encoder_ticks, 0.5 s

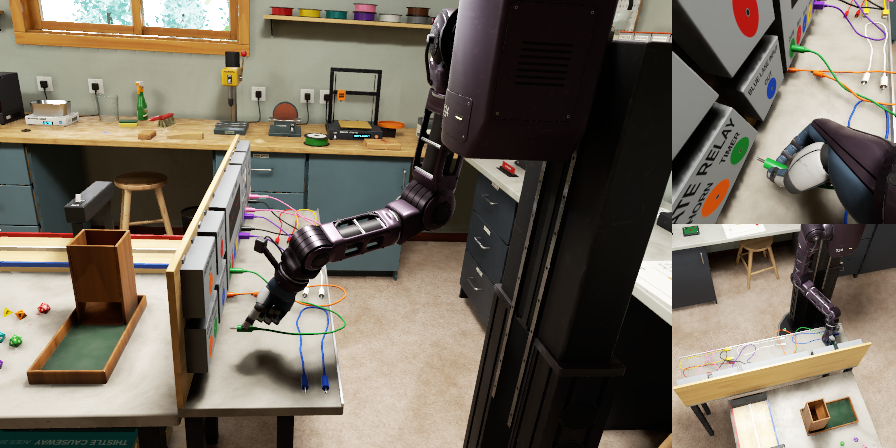R joints -2 8 -27 91 -16 -66 141, 429 -86 78, 56 45 -69, 3 -85 -53, 2, tips 17 29 104, 13 49 106, 6 38 53, -8 36 48, -18 35 43. Torso joints 872. Base. Camera 359 706 611, -10 -92 -38, -100 8 6
2024,2140,1744,3088,1870,1301,3652,2,17,29,104,13,49,106,6,38,53,-8,36,48,-18,35,43,872,0,0,2048

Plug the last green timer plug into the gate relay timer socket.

2051,2141,1738,3063,1880,1301,3655,0,16,34,102,14,43,103,6,38,53,-9,36,47,-18,35,43,871,0,0,2048
